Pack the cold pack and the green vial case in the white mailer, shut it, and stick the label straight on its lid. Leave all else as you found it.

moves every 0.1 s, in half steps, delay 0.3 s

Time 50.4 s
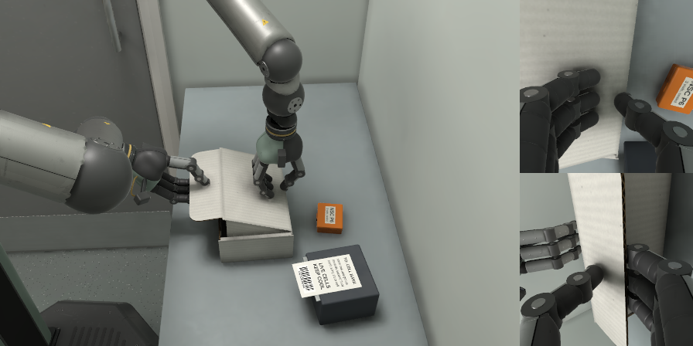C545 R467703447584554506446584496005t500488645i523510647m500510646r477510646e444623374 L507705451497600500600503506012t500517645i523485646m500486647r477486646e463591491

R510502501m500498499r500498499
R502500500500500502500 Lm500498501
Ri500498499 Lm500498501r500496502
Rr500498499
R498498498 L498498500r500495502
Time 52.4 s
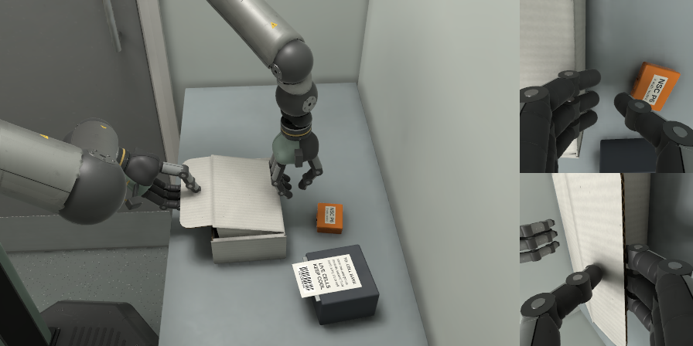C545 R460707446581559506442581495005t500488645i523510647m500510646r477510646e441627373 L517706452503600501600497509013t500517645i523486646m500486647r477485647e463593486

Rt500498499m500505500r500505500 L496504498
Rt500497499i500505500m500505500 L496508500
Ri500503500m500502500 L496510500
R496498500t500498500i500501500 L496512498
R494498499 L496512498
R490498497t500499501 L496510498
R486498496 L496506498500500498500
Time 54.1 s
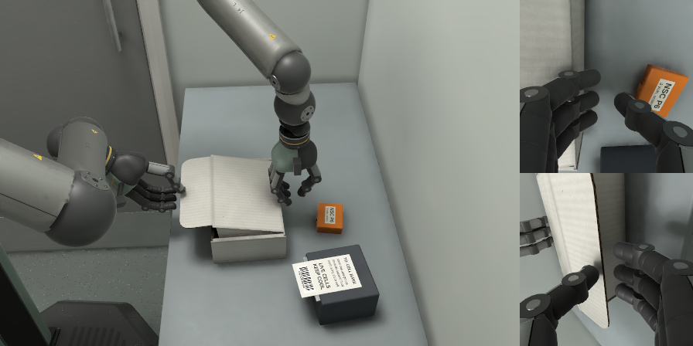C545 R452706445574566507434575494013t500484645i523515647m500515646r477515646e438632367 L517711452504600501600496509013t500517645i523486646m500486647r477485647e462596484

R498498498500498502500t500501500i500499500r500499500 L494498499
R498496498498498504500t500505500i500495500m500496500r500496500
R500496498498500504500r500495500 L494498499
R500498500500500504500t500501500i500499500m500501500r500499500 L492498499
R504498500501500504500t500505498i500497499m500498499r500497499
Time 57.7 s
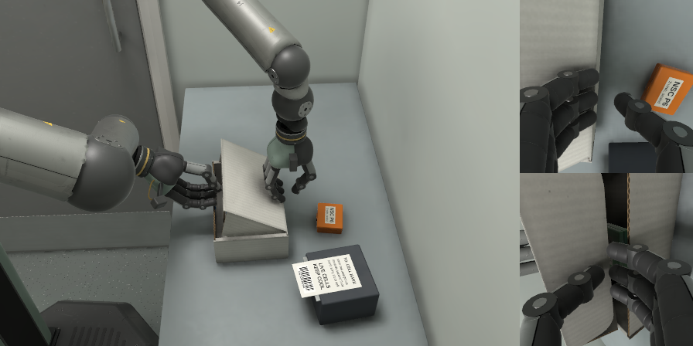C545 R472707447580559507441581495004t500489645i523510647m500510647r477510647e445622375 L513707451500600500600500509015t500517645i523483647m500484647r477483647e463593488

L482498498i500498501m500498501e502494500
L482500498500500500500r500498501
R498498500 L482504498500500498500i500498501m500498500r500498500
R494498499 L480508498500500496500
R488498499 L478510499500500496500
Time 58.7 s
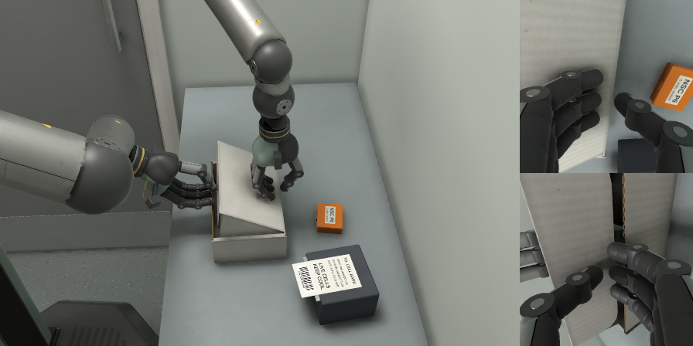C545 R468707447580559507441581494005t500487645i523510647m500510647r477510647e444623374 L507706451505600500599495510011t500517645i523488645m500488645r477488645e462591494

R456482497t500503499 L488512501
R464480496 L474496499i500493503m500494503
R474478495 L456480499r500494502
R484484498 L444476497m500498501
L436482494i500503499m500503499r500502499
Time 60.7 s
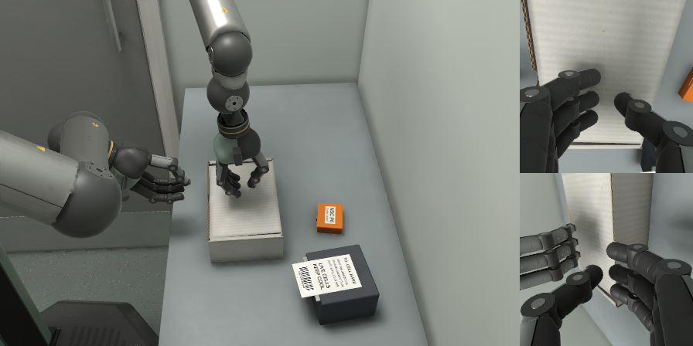C545 R455701446580559507441581494005t500487645i523510647m500510647r477510647e440629370 L490702450509600501599491509013t500517645i523486647m500485647r477485647e461587504

hold
R501480478501496506500t500498500i500504500m500503500r500504500
R508462453500492514500t500494500i500507500m500507500r500507500
R528456421501486526500t500492500i500509500m500509500r500509500
R546460403502480536500
R567474395502480532500
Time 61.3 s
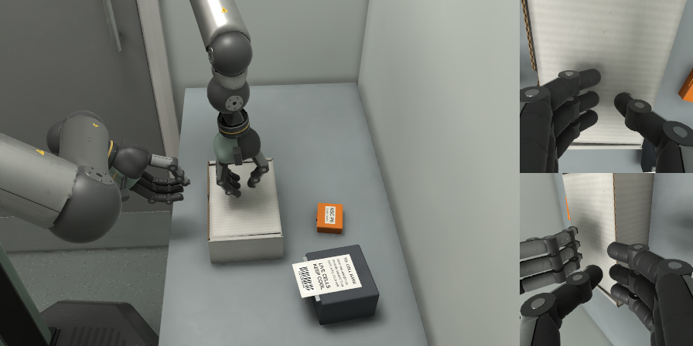C545 R456697441577563509437577493009t500486645i523512646m500512647r477513647e441628361 L490702450509600501599491509013t500517645i523486647m500485647r477485647e461587504

R577496399501484522500e516398383
R583516412501490510500e510406417
R589530416500494500500
R590538422501498490500
R589546428502502482500
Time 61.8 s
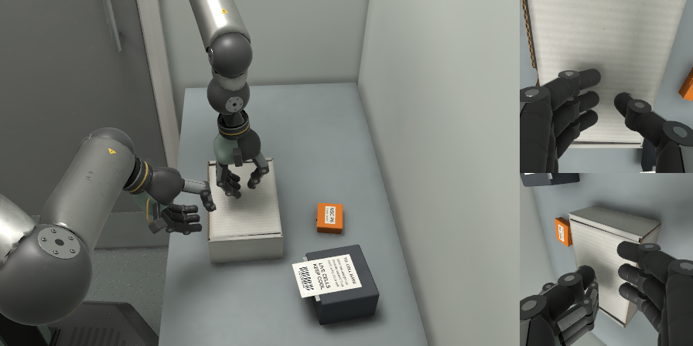C545 R474694415558579520422561483022t500480645i523519647m500519647r477519647e443608326 L490702449509600501599491509013t500517645i523486647m500485647r477485647e461587504

R584552440501504476500e492518499
R578552453501506472500e481552508
R565546466501508474500e478564515
R553538476501508476500e481562524
R540528489502508482500e483554524
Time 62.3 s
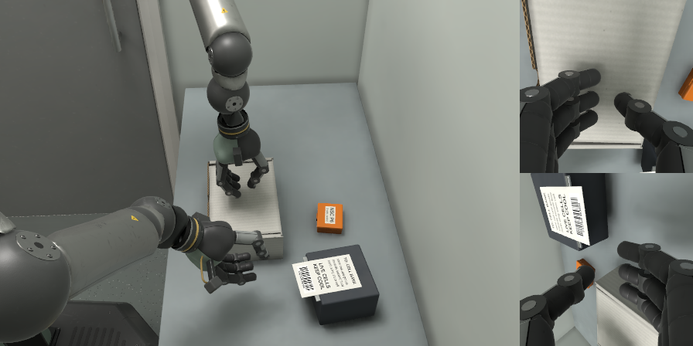C545 R499706398570568520434573485022t500479645i523519647m500519647r477519647e441607321 L490702449509600501599491509013t500517645i523486647m500485647r477485647e461587504

R524518499501506488500e489538521
R510510501
R502504502
hold
hold
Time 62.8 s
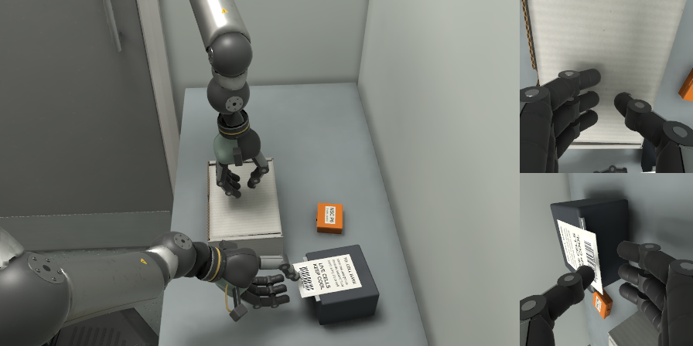C545 R510713394580557516444582489022t500479645i523519647m500519647r477519647e438618325 L490702449509600501599491509013t500517645i523486647m500485647r477485647e461587504

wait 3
R496498501
hold
R498498502
hold
hold
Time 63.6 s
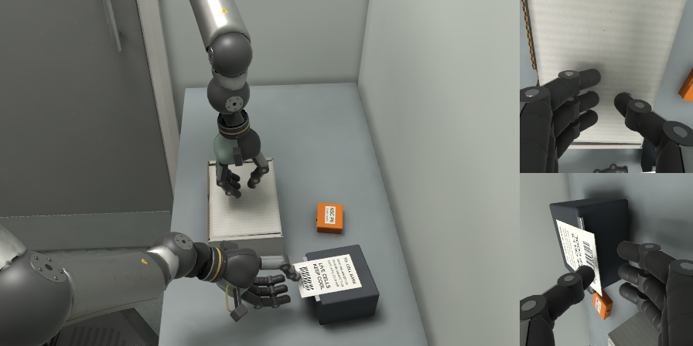C545 R509713394580557516444582489022t500479645i523519647m500519647r477519647e438618325 L490702449509600501599491509013t500517645i523486647m500485647r477485647e461587504

R504498502t500505500i500496500m500496500r500496500 L497488512498516498500
R512498503t500506500i500495500m500495500r500495500 L495478526496536498500
R517496506t500506500i500495500m500495500r500495500 L491470537494552497500
R521496507t500506500i500495500m500495500r500495500 L488468545493564495500e480460562
R519498506t500506500i500495500m500495500r500495500 L486470545491568495500e474468567
R516498504t500506500i500495500m500495500r500495500 L485474542491570495500e467484569
Rt500506500i500495500m500495500r500494500 L485480540493570493500e464494566
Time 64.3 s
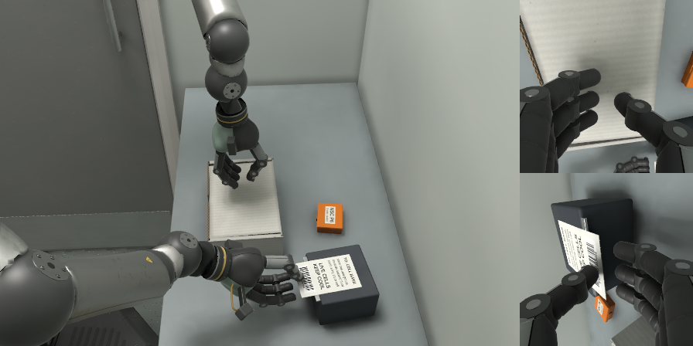C545 R513713395580557516444582489013t500485645i523515647m500515647r477515647e438618327 L489698455510599495597489480013t500517645i523486647m500485647r477485647e458580515

R502496500t500506500i500495500m500495500r500494500 L487484537491568491500e460504564
Rt500502500i500495500m500494500r500494500 L490490535491566489500
Rt500503498i500499499m500498499r500499499 L492496533491564489500e466506544
Rt500507496i500498498m500496497r500499498 L498498532493560489500e472510535
Rt500512494i500497498m500495497r500498498 L500504530493554491500e481508522
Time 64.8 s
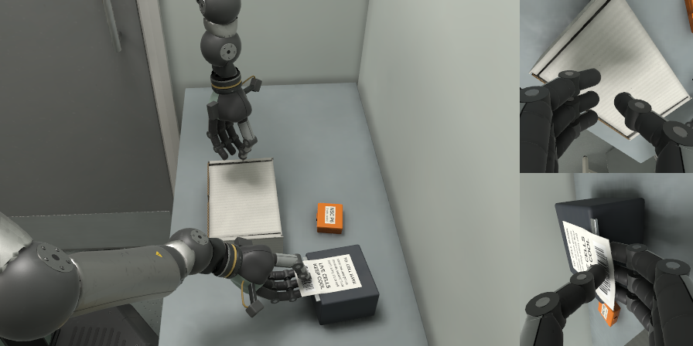C545 R516713396580557516444582489002t500491646i523508647m500510647r477508647e439618328 L486692465509598482569481430013t500517645i523486647m500485647r477485647e450578531

R496496500m500494497r500497498 L505504525495546491500
R494488499m500493497 L504504521497536492500
R494480499t500508496m500491496 L504504515497528494500
R492472499t500507497 L503502510496520498500
R490460499t500506497 L499500506498510500500
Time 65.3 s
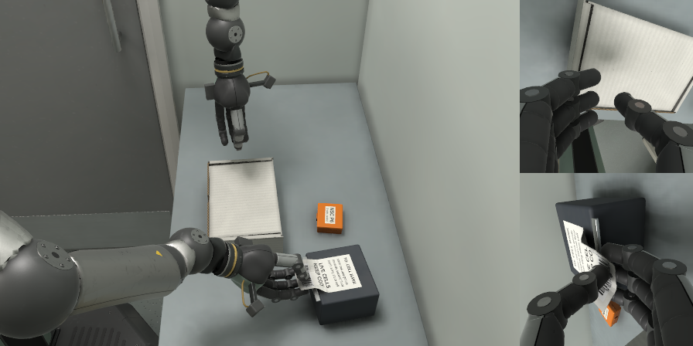C545 R516712396580557516444582489000t500495644i523504645m500510647r477504645e439617328 L486693474506596472519471406013t500517645i523486647m500485647r477485647e442578540

R492450497500498500500
R491448505500492500500
R486450516500480500500t500505498
R473454543500458500500
R460458566500436498500m500491497
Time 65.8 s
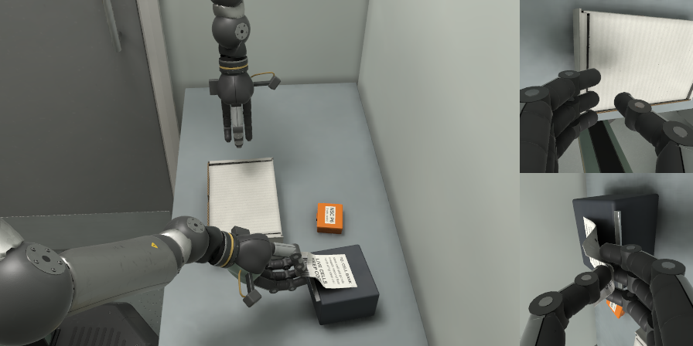C545 R514703396580558517444582488000t500496643i523504645m500510647r477503644e439611322 L486694476504595469507469405013t500517645i523486647m500485647r477485647e442578541

R450470580498424498500e508466485
R447478588498416498500e514472500
R447482590500416498500
R451486589500418500500e532478538
R454492583498422500500e532492550
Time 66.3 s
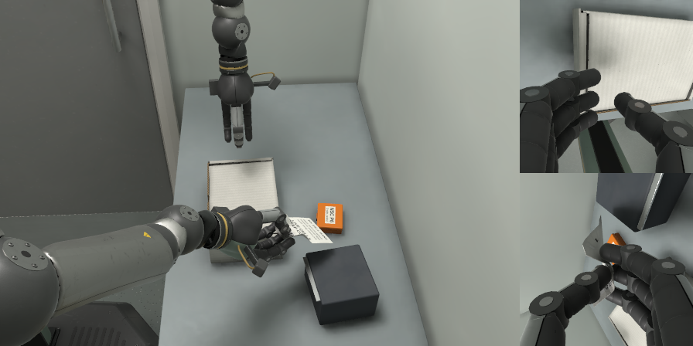C545 R505692413561557554458582461000t500496644i523504645m500509647r477503644e441601318 L486694476504595469507469405013t500517645i523486647m500485647r477485647e441579541

R459496572500432500500
R466498560500444500500
R472502549500456500500
R480506534500468500500i500499500m500490496r500499500
R488510519500480498500
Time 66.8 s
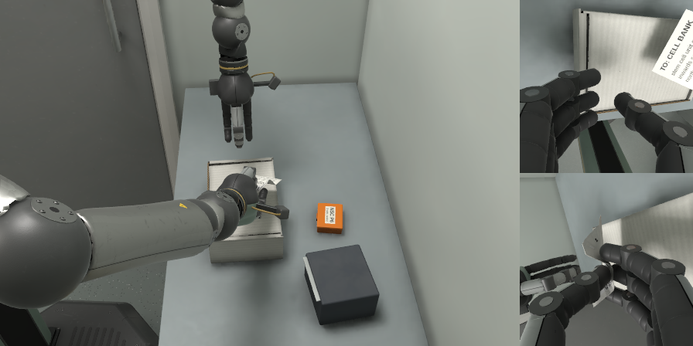C545 R491690435512557581494582443000t500496644i523503645m500509647r477503644e450598331 L487694476504595469507469405013t500517645i523486647m500485647r477485647e441579541

R493506507500490498500
hold
R498498498
hold
hold
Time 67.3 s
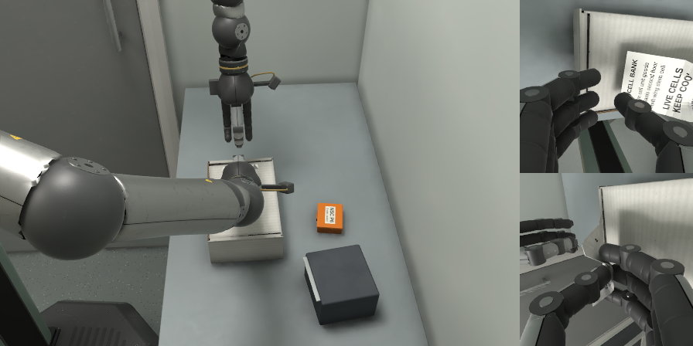C545 R488692442495557582507582443000t500496644i523503645m500509647r477502644e453598339 L486694476504595469507469405013t500517645i523486647m500485647r477485647e441579541

hold
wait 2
R499498496
hold
hold
Rt500505498m500489495
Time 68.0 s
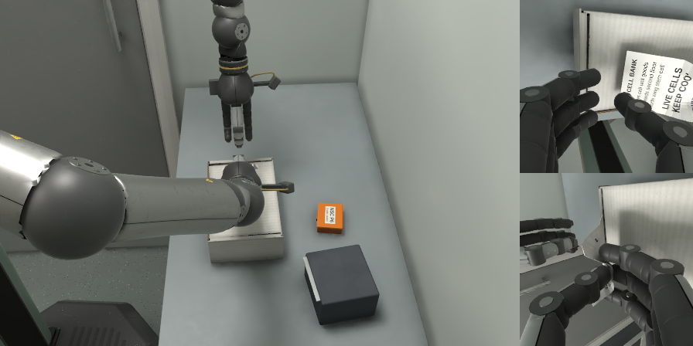C545 R488692442495557582507582443000t500496644i523503645m500509647r477502644e453598338 L486694476504595469507469405013t500517645i523486647m500485647r477485647e441579541

R498502500 L499500496
R498512500 L499502488502500498500
R496524500 L499504476
R496534498 L498508464
R499538494500500500500 L502514454
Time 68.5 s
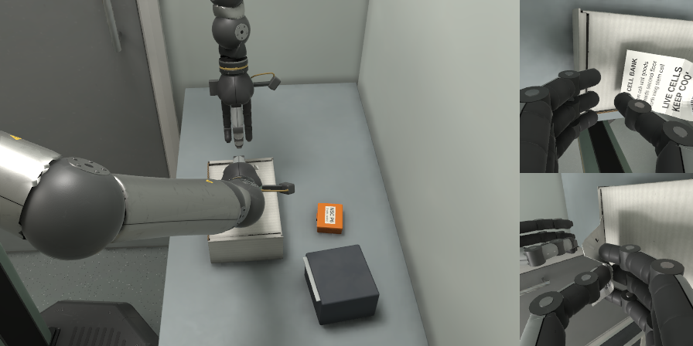C545 R488693442495557582507582443000t500496644i523503645m500509647r477502644e453598339 L487694475504595469507469405013t500517645i523486647m500485647r477485647e442579541

R499536488 L502520450
R500530486 L502528452
R499522490 L501534462
R499512494 L499536474498500500500
L500536484
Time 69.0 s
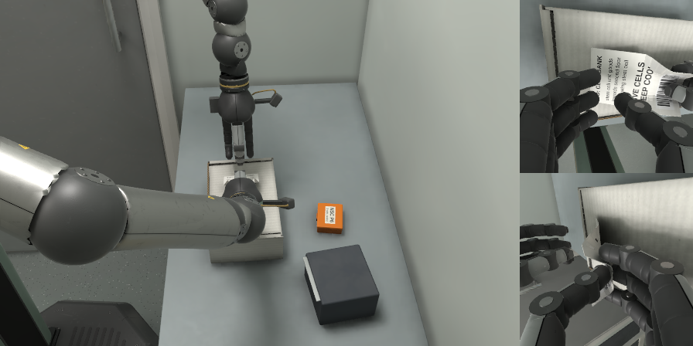C545 R488703441495557582507582443000t500496644i523503645m500509647r477502644e451606342 L488699464505595470507470405013t500517645i523486647m500485647r477485647e448584532

L499528492
L499522496
L498514500e505508489
R498498502 L498506500e503500494
Le503502494
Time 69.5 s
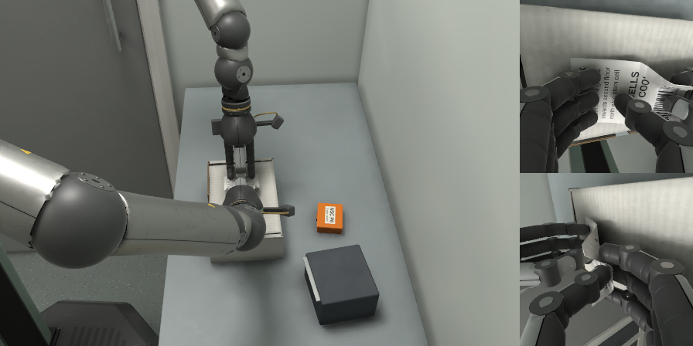C545 R488705440495557582507582443000t500496644i523503645m500509647r477502644e450607342 L488708460505595469507469405013t500517645i523486647m500485647r477485647e450590527

Li500498501
hold
Li500497501m500499501
Lm500498501
Rt500502499m500494498
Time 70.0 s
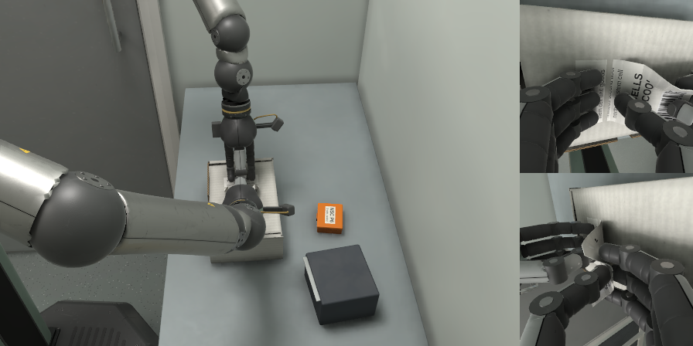C545 R488705440495557582507582443000t500495644i523503645m500509647r477502644e450607343 L488709460505595469507469405013t500517645i523487646m500486646r477486646e451590527

Rt500499500m500499500 Li500496501
Ri500501500m500501500r500501500
Rt500499500
Rt500499500i500502500m500501500r500502500 Li500496502r500499501
Rt500498500i500502500m500502500r500502500 Lm500497501
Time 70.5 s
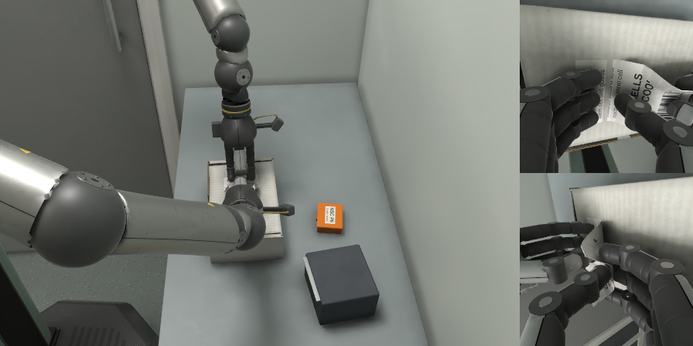C545 R488705440495557582507582443000t500495644i523503645m500510647r477502644e450607343 L488709460505595469507469405013t500517645i523487646m500486646r477486646e451590527

Rt500494500i500506500m500506499r500506500 Li500495502
Rt500491500i500508501m500508499r500509501
Rt500492501i500508502m500508500r500509502
Rm500506500r500507502
Ri500504501 Lm500497501
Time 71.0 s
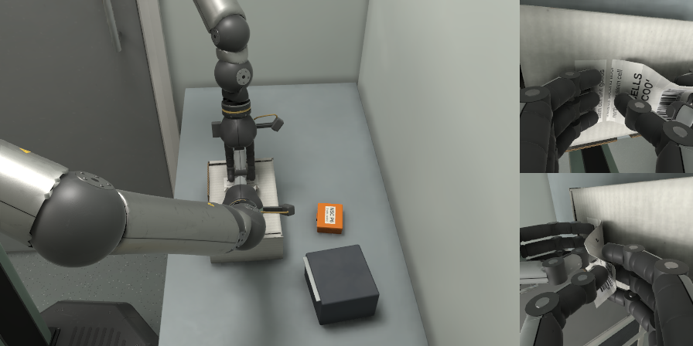C545 R488705440495557582507582443007t500490644i523508645m500514646r477508644e450607343 L488708460505595469507469405013t500517645i523486646m500486646r477486647e451590527

Rt500498500 Li500495502
R499500496 L498506500
R499500490m500499500 L498508500
R500500480 L498510500i500494502
R502498468m500498500r500501500 L498510500500500500500m500497502
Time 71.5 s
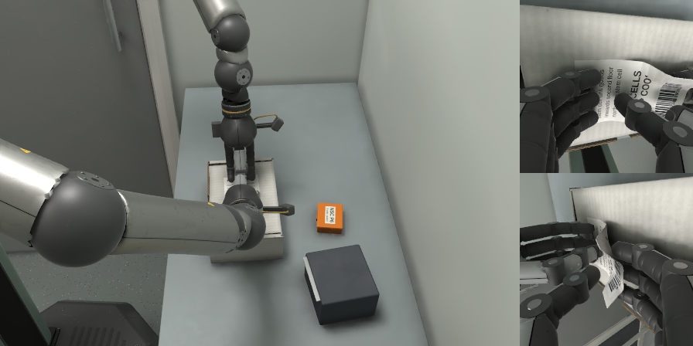C545 R488705440495557582507582443018t500485645i523514647m500520646r477514646e450607343 L488709460505595469507469405013t500517645i523486646m500486646r477486647e451590527

R502496454m500497499 Lm500496502r500497501
R503496440498500500500m500497499 Li500491503m500494503r500495501
R504498436m500497498r500499500e489496462 Lm500493503r500494502
R505498444m500497498r500499500
R503506462m500498499 Li500491504m500492503r500494502
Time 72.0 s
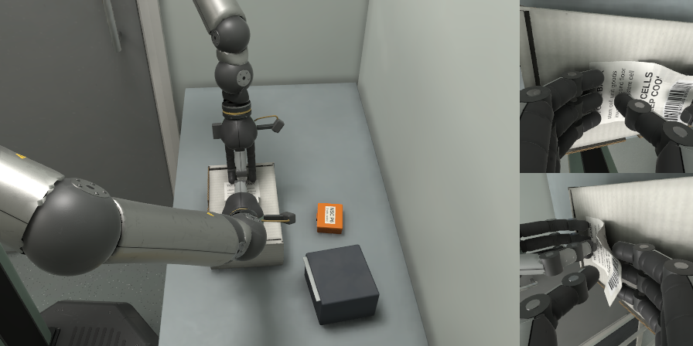C545 R488705434495557582507582443018t500484645i523515647m500519648r477515646e450607340 L489709459505595469507468405010t500517645i523489645m500489646r477489646e451590526

R502518484 Li500491504
R499520496 Li500491503m500492502
R498510500m500501501 Li500490503m500492502r500495501
R498508500r500502501 Lm500492502
Rm500504502r500503501 Lm500492502
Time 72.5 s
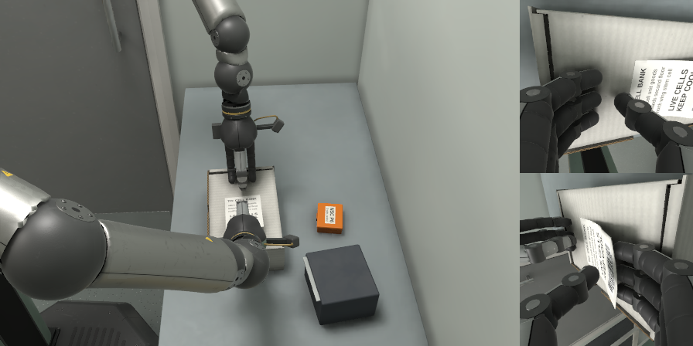C545 R489707423495557582507582443012t500484645i523514646m500513645r477513646e447607334 L489709459506595469507468405012t500517645i523487646m500487647r477486646e451590526

Rm500505502r500504501 Li500489503r500495502
Ri500503501m500506502 Lm500492502
Rm500507502r500505501 Lm500492502
Rm500508502r500505502 Li500489503
Ri500504501m500508502r500506502 L493504505500500502500m500492503
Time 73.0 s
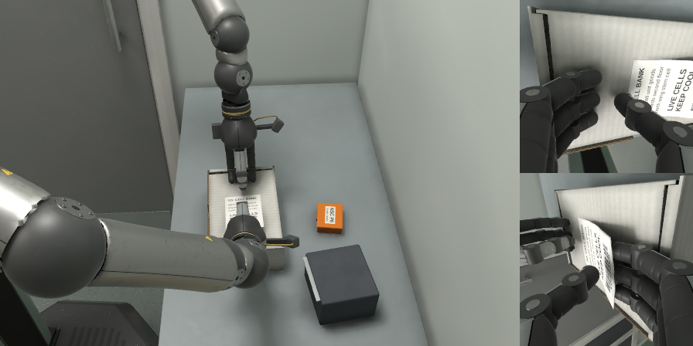C545 R490707423495558581507581442011t500484645i523513646m500513646r477512646e448607334 L489709458506595469507468405013t500517645i523487646m500486646r477485646e451590526

Rm500509502 L494492499498500502500
L496486487492500501500i500490503
Ri500504501m500509502r500506501 L500482468486500500500m500496501r500501500
Rm500510502 L502488452480500500500i500498501m500504499r500503499
L503496446480500498500i500507498m500506498r500504499
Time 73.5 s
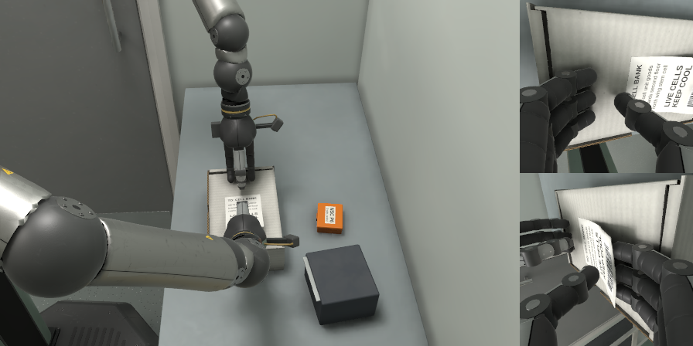C545 R490707423495558581507581442013t500484645i523514646m500514646r477514647e448607334 L488707457505594466507466406020t500517645i523478649m500479649r477482648e450590527

L502506454482500498500i500509497m500506498r500503499
Rm500510502 L502512470488500499500
R498504500498500500500 L500516484492500499500i500504499m500502499
R498496502494500499500 L501514492
R498492504484502500500 L498514498
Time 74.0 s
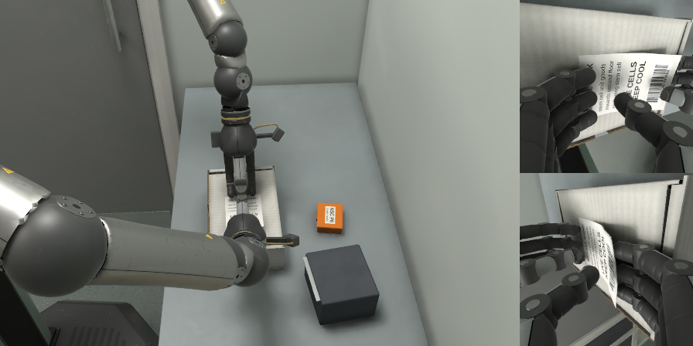C545 R490707424495558581507581442014t500484645i523515647m500515647r477515647e448607334 L489707446506588453506452412015t500517645i523483647m500484647r477485647e450594527

R498494504472502499500i500499500r500499500e519468512 L498512500
R498498504466500496500i500498499m500504500r500497499 L498512500r500497501
R498500504464500496500m500499499r500496499 Li500495502m500496502
R500500504462500497500m500495498e523466543 Li500494503m500495503r500495502
R499500506464500498500i500499500m500493499 Li500493503m500494503r500494502
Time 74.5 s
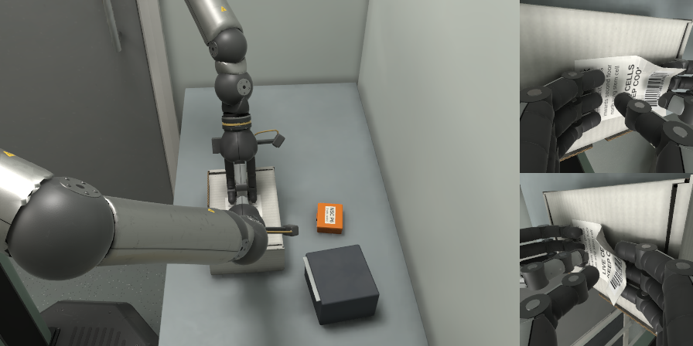C545 R489706425496573569507569428023t500484645i523516647m500524648r477517647e451599336 L489709445507587450506450414010t500517645i523490645m500489645r477489645e449596526

R499502506466500498500m500493499e518482553 Li500492503m500493503r500493503
R500502504468500498500m500494500 Li500491503
R500500502478502497500 Li500490503m500492503r500492503
R500498500490500499500m500498500 Lm500492503
Li500490504m500491504r500492503
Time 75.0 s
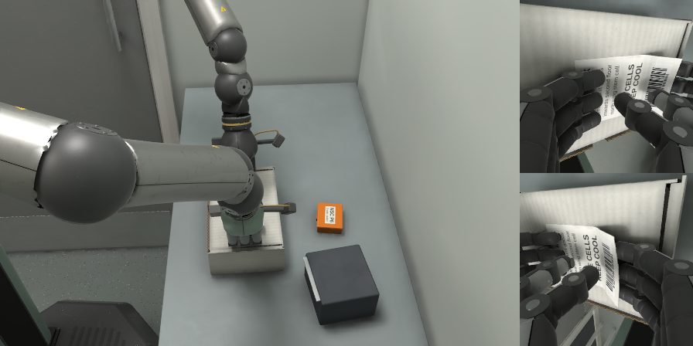C545 R489707425498591542508542409015t500484645i523515647m500517647r477515647e456592348 L489709445507587450506450414010t500517645i523489645m500489645r477488646e450596526

R500500498500500500500 Li500489504r500491503
Lm500491504
R499500496 Li500489503m500491503r500491503
R499500492 Li500489503m500491503
R501498488
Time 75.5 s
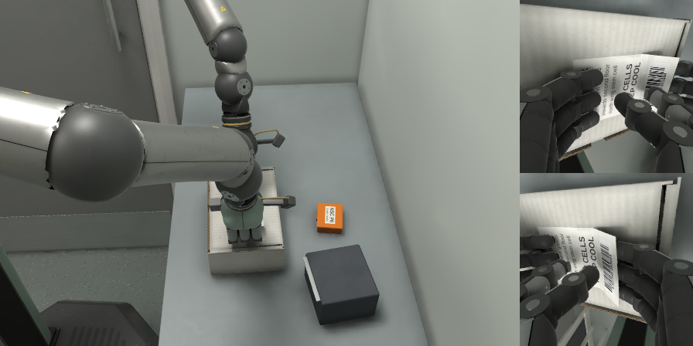C545 R489707425499593537508537408013t500484645i523515647m500515647r477515647e457591351 L489708444507587450505450414012t500517645i523487646m500487646r477487646e450596526

R502498486 Li500488503m500490503
R500500486 Lr500491502
R499500488
R501498488 Li500488503
R501498488
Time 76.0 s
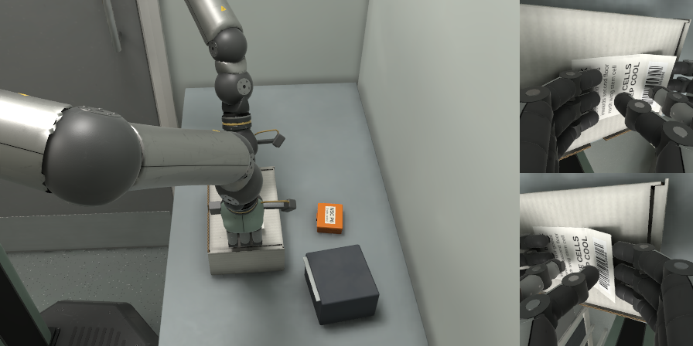C545 R489707423499593538508537408013t500484645i523515647m500515647r477515647e457591348 L489708444507586450505450414013t500517645i523487646m500486647r477486647e450596526

R499500488
R499500488
R501500492 Li500488503
R500498496
Lm500491503
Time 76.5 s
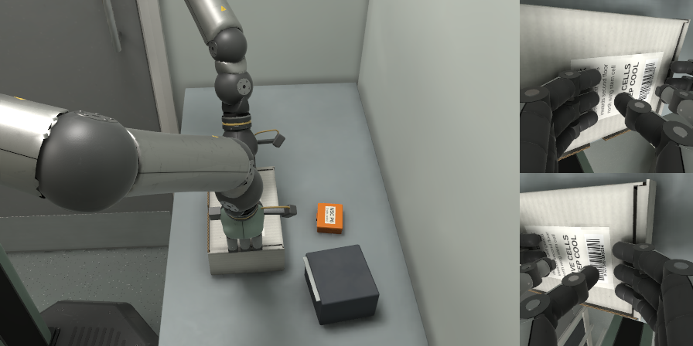C545 R490707419499593538508537408013t500484645i523515647m500515647r477515647e456590346 L489708444507586450505450414013t500517645i523486646m500486647r477485646e450596526

hold
Lr500492503
hold
R500500500
R502502500 L496516503
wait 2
Li500488504
hold
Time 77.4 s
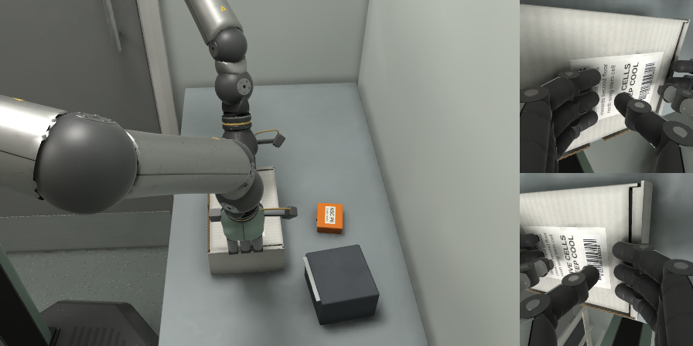C545 R490708419499593538508537408013t500484645i523515647m500515647r477515647e456590346 L489708444507586450505450414013t500517645i523486646m500485647r477485647e450596525

R500498500 Lm500491503
R503498508504500500500 L496514503r500493502
R504498519508500501500
R503500523508500501500 L498512504i500488503
R504504521508500501500 L499512506502500502500r500494502
R502510514508500501500 L503512508504500502500
R501512508506500499500 L506510513506500501500m500492502
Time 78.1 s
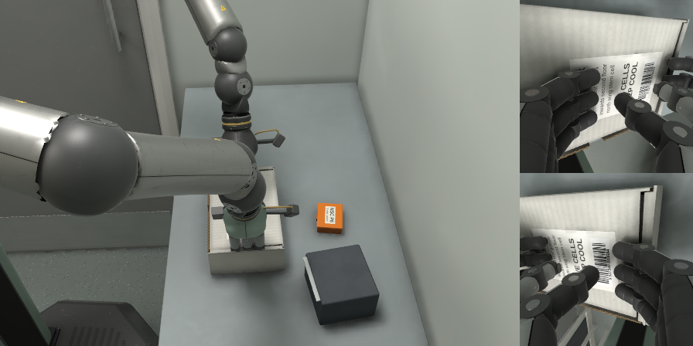C545 R491707423499591541508541409013t500484645i523515647m500515647r477515647e456592347 L489708444507586450505450414014t500517645i523485647m500485647r477484647e450596526

R500508502 L506510517
R498508502 L500512518506500501500i500489503m500493502r500495501
R498506502 L488512517r500496501
Ri500502501 L474512513506500501500
Rm500502501r500502501 L475510519508500503500i500490503m500494502
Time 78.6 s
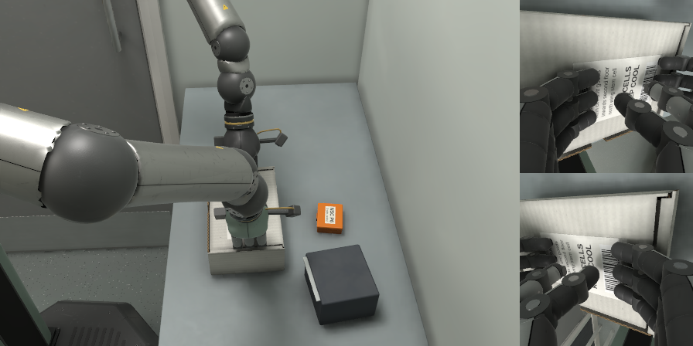C545 R492709424499589545508545411011t500484645i523513646m500513646r477513646e456594347 L491708445506588453505452412015t500517645i523485647m500484647r477484647e450595525

Ri500503501m500503501 L484510530r500497501
L492508547506498503500i500491502
Rr500503501 L496508562508498501500
R497504512502500500500i500504502m500504502r500503502 L498510562508500501500m500495501r500499500
R495504522504500500500 L499512556i500492502e495490511
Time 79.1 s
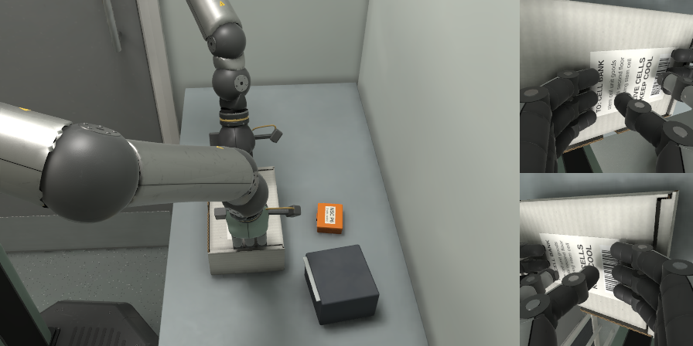C545 R492709425499589545508545411011t500484645i523513646m500513646r477513646e456594347 L488708449506590456505456411015t500517645i523484647m500484647r477484647e450594527

R493504537506500501500r500503502 L499512540504500502500m500495501e497494506
R492506549506498501500m500503501 L499510524r500498501
R491506555
R489506557504500502500 L497510512
R488506549506500503500
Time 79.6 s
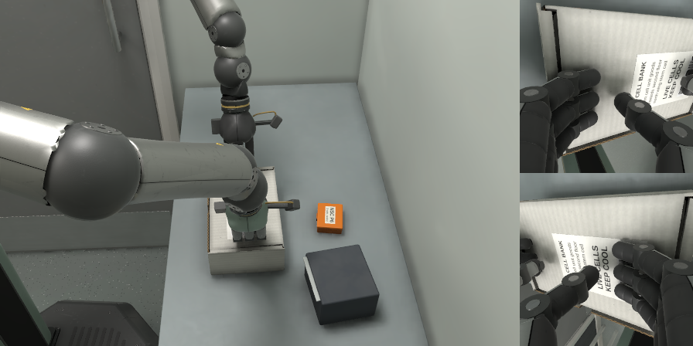C545 R491709431499588548508548413013t500484645i523515647m500514647r477514647e456596350 L488708461506591459505459409013t500517645i523486646m500486646r477485646e447591532

R485506538506500501500
R482506518r500503500
R480506498
R485506472496500500500 Li500489504
R492506453492500501500 Lm500493503
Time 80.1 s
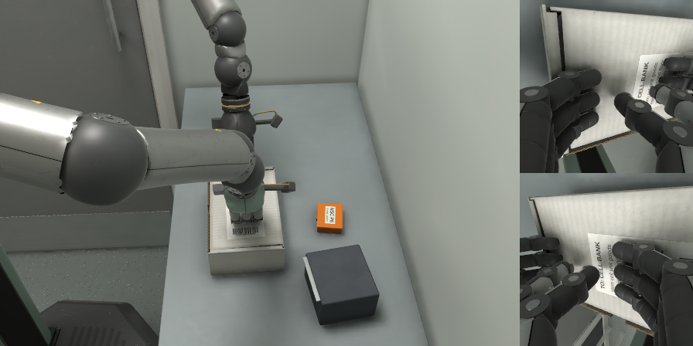C545 R489709442498586551508551414013t500484645i523515647m500515647r477514647e456599356 L488709461506591459505459409013t500517645i523486646m500486646r477486646e447591532

R499506441490500501500 Lr500496501
R501504440490500499500
R503504444492500499500i500504501 Li500488504
R502504454494500501500
R502504468 Li500487504
